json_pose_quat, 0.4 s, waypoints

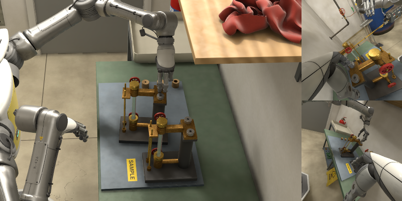R 313 -260 298, 0 0 -100, 79 61 0, 104, tips 9 -10 133, 25 112 135, 7 113 135, -11 113 131. L 683 56 266, 1 0 -100, 5 100 0, 69, tips 12 -8 134, 25 -94 136, 7 -93 135, -11 -43 71. Base. Camera 384 -1311 1472, 14 72 -68, 99 -14 5
{"right": {"position": [0.313, -0.260, 0.298], "rotation": [0.000, -0.443, -0.897, 0.001], "gripper": 0.104, "thumb": [0.009, -0.010, 0.133], "index": [0.025, 0.112, 0.135], "middle": [0.007, 0.113, 0.135], "ring": [-0.011, 0.113, 0.131]}, "left": {"position": [0.683, 0.056, 0.266], "rotation": [0.003, 0.024, 1.000, 0.002], "gripper": 0.069, "thumb": [0.012, -0.008, 0.134], "index": [0.025, -0.094, 0.136], "middle": [0.007, -0.093, 0.135], "ring": [-0.011, -0.043, 0.071]}, "base": [0.000, 0.000, 0.000]}

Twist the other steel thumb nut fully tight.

{"right": {"position": [0.313, -0.261, 0.298], "rotation": [0.000, -0.443, -0.896, 0.000]}, "left": {"position": [0.680, 0.089, 0.313], "rotation": [0.002, -0.048, 0.999, 0.003], "gripper": 0.070, "thumb": [0.012, -0.009, 0.134], "index": [0.026, -0.094, 0.135]}}
